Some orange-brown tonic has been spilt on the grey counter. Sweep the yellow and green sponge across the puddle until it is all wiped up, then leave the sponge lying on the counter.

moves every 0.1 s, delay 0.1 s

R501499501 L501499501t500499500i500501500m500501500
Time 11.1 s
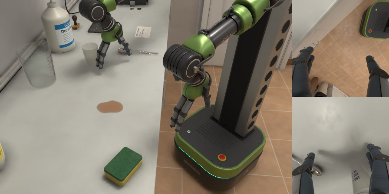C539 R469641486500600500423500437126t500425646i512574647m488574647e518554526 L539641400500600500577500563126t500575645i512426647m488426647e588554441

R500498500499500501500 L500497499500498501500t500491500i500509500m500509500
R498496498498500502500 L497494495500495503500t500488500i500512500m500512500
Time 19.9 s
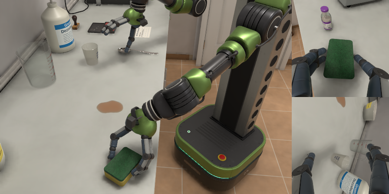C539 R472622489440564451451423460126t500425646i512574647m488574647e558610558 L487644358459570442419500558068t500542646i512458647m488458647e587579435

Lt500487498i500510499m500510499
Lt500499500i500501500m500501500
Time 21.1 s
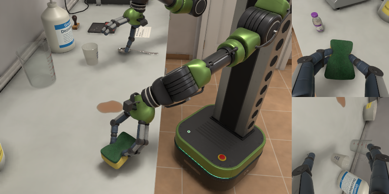C539 R472622489440563451451423460126t500425646i512574647m488574647e558610558 L484638368452570448426500568040t500528645i512472646m488470647e589585440

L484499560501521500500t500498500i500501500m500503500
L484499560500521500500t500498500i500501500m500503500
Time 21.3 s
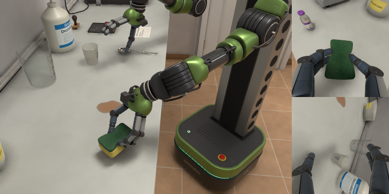C539 R472622489440564451451423460126t500425646i512574647m488574647e557610558 L481637377447571453434500575042t500529645i512472646m488469647e590587443

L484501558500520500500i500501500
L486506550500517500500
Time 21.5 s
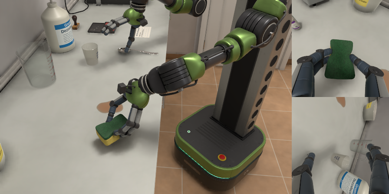C539 R472622489440564451451423460126t500425646i512574647m488574647e557610558 L478637387442571460444500583043t500530646i512471647m488469647e590589446

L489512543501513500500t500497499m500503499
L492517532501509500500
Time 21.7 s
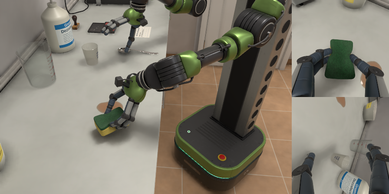C539 R472622489440563451451423460126t500425646i512574647m488574647e557610558 L475638396438571466452501588044t500531646i512471647m488469647e590590448

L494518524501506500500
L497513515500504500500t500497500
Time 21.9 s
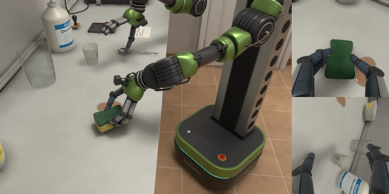C539 R472622489440563451451423460126t500425646i512574647m488574647e557610558 L474642401437571469456500590045t500531646i512470647m488468647e589590449

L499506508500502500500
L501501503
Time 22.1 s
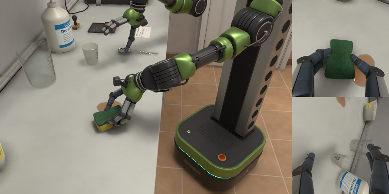C539 R472622489440564451451423460126t500425646i512574647m488574647e557610558 L473644403436571471458500591045t500532646i512470647m488468647e588590450

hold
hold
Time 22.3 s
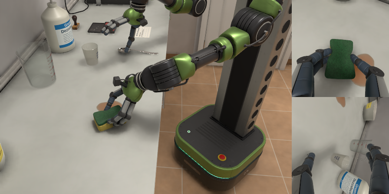C539 R472622489440563451451423460126t500425646i512574647m488574647e557610558 L473644404436571471459500591046t500532646i512470647m488468647e588590450

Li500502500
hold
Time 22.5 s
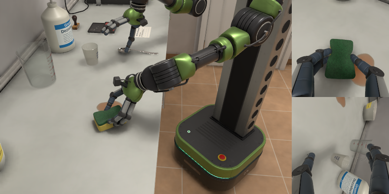C539 R472622489440563451451423460126t500425646i512574647m488574647e557610558 L473644404436571471459500591046t500532646i512470647m488468647e588590450

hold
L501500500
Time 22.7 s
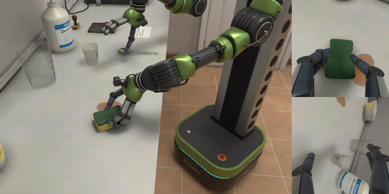C539 R472622489440563451451423460126t500425646i512574647m488574647e557610558 L473644404436571471459500591046t500532646i512470647m488468647e588590450

hold
hold
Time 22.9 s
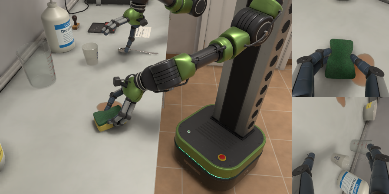C539 R472622489440563451451423460126t500425646i512574647m488574647e557610558 L473644404436571471459500591046t500532646i512470647m488468647e588590450

hold
L499500505
